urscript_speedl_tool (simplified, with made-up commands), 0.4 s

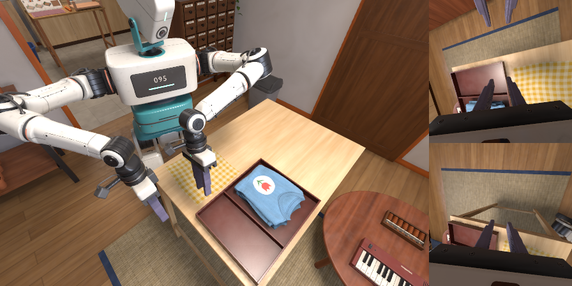R -169 609 279, 24 96 -15, -62 28 73, 36. L -34 609 368, 11 96 -26, -62 27 74, 36. Base. Camera 1504, 0 72 70, 100 -1 0

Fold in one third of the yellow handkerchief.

right: speedl(in_tool([0.022, 0.075, -0.016, -0.12, 0.10, -0.24]), a=5)
right: rq_move(183)
left: speedl(in_tool([-0.041, 0.006, 0.002, -0.10, -0.21, -0.27]), a=5)
left: rq_move(183)
set_base([0.000, 0.000, 0.000])
